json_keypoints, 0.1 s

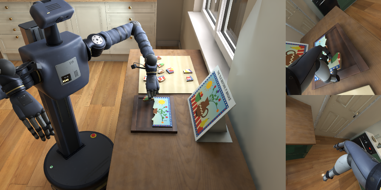R 420 -320 313, 0 0 -100, 100 0 0, 96, tips 15 -12 123, 21 106 124, 4 106 125, -13 107 122, -28 104 102. L 397 320 38, 0 0 -100, -68 73 0, 25, tips 16 -20 107, 16 -74 107, 7 -45 63, -10 -42 56, -22 -41 51. Base. Camera 1071 -532 891, -51 60 -61, 77 64 -1
{"right": {"points": [420.3, -320.4, 432.9, 362.2, -320.4, 312.9, 478.2, -320.5, 312.9], "thumb": [15.0, -12.0, 123.1], "index": [21.1, 105.6, 124.2], "middle": [4.0, 106.3, 125.3], "ring": [-12.5, 106.7, 121.6], "little": [-28.1, 104.4, 102.2]}, "left": {"points": [397.0, 319.3, 157.7, 381.4, 336.0, 37.8, 411.9, 303.3, 37.6], "thumb": [16.2, -19.5, 106.8], "index": [16.5, -73.6, 107.5], "middle": [6.5, -44.9, 63.0], "ring": [-10.3, -41.9, 56.2], "little": [-21.7, -40.9, 51.4]}, "base": [0.0, 0.0, 0.000]}

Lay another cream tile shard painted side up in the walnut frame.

{"right": {"points": [420.0, -320.3, 433.0, 361.9, -320.3, 313.0, 477.9, -320.4, 313.0]}, "left": {"points": [397.0, 320.2, 158.0, 386.6, 330.6, 38.0, 406.6, 309.1, 38.0], "thumb": [16.8, -25.1, 105.3], "index": [17.5, -67.5, 105.5], "middle": [6.5, -44.4, 63.6], "ring": [-10.5, -42.1, 55.8], "little": [-21.2, -41.0, 51.5]}}
